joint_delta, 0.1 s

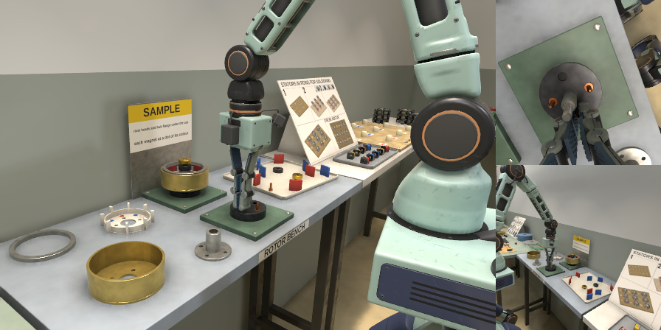R joints 5 15 1 128 0 37 -76, 393 -24 54, 0 0 -100, -95 31 1, 5. Torso joints 280. Base. Camera 61 640 358, 42 -86 -29, -89 -45 4

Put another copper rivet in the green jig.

R500500500500500500500514 B500500500
